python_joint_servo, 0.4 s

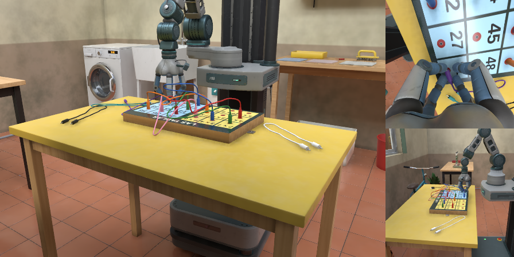R joints 105 -108 21 133 0 26 64, 302 -147 52, 0 0 -100, 48 -88 0, 25, tips 0 -21 157, 22 0 157, 0 23 158, -22 0 157. Torso joints 573. Base. Camera 1447 556 349, -84 -44 -31, -46 89 -1
arm.servo_j([1.826, -1.876, 0.371, 2.321, 0.003, 0.455, 1.119])
arm.gripper.move(0.025)
arm.move_thumb(0.000, -0.021, 0.157)
arm.move_index(0.022, 0.000, 0.157)
arm.move_middle(0.000, 0.023, 0.158)
arm.move_ring(-0.022, 0.000, 0.157)
torso.move(0.573)
base.move(0.000, 0.000, 0.000)

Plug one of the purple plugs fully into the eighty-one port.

arm.servo_j([1.826, -1.877, 0.361, 2.323, 0.005, 0.461, 1.119])
arm.gripper.move(0.018)
arm.move_thumb(0.000, -0.017, 0.156)
arm.move_index(0.017, 0.000, 0.155)
arm.move_middle(0.000, 0.018, 0.156)
arm.move_ring(-0.017, 0.000, 0.156)
